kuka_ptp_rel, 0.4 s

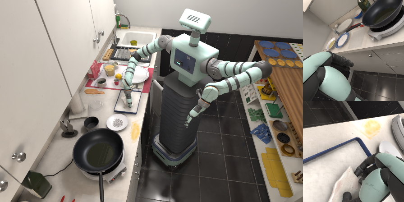R joints 27 50 -47 95 78 -61 -1, 415 -221 5, -8 -13 -99, 58 80 -15, 21, tips 13 13 90, 14 58 91, 5 36 63. L joints -10 123 8 124 100 -47 61, 397 363 332, 0 0 -100, -100 0 0, 81, tips 13 10 103, 18 -89 104, 3 -89 105. Torso joints 431. Base. Camera 1045 720 1198, -48 -51 -71, -75 67 2

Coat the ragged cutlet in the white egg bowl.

R: PTP_REL {A1 -0.15, A2 0.38, A3 0.10, A4 0.36, A5 0.17, A6 -0.01, A7 -0.01}
R: GRIP(19.0)
R: SET_index({index_x 0.1, index_y -3.1, index_z 0.4})
L: PTP_REL {A1 -0.06, A2 -0.01, A3 0.02, A4 -0.05, A5 0.01, A6 0.04, A7 -0.07}
